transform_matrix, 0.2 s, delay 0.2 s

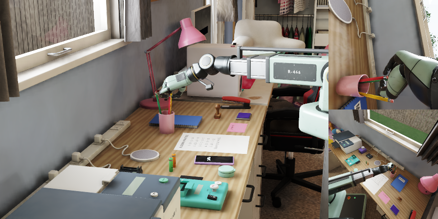R 385 -601 908, 2 -66 -75, 98 -12 13, 7, tips 17 31 107, 18 62 108, 7 43 73, -10 40 66. Camera 1379 1133 1423, -47 -84 -27, -87 49 -2
matrix: 0.177 0.984 0.019 0.385 0.743 -0.121 -0.658 -0.601 -0.645 0.131 -0.753 0.908; gripper: 0.007; thumb: 0.017 0.031 0.107; index: 0.018 0.062 0.108; middle: 0.007 0.043 0.073; ring: -0.010 0.040 0.066

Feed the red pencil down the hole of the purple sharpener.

matrix: 0.177 0.984 0.019 0.384 0.743 -0.121 -0.659 -0.601 -0.646 0.130 -0.752 0.908; gripper: 0.000; thumb: 0.017 0.035 0.107; index: 0.019 0.054 0.108; middle: 0.007 0.043 0.074
